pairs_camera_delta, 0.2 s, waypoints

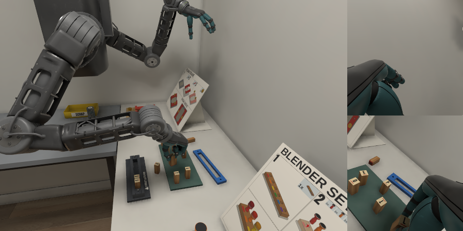R -2 154 740, -8 86 51, 85 -20 48, 7, tips 15 28 124, 16 56 125, 6 44 67, -10 40 59. L 131 -397 953, 34 86 38, -74 -1 67, 96, tips 15 12 123, 21 -106 124, 4 -106 125, -13 -107 122. Base. Camera 562, 1 -90 -44

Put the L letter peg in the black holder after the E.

R: position x=-13 y=-10 z=-7 rotation rx=-2.7 ry=-17.8 rz=-4.4 grip=-7 thumb thumb_x=+2 thumb_y=+12 thumb_z=-4 index index_x=+2 index_y=-13 index_z=-5 middle middle_x=+0 middle_y=+0 middle_z=-3 ring ring_x=+0 ring_y=+0 ring_z=-1 | L: position x=+0 y=+0 z=+1 rotation rx=-0.2 ry=-0.4 rz=+0.7 | base forward=+0 left=+0 turn_left=+0.0
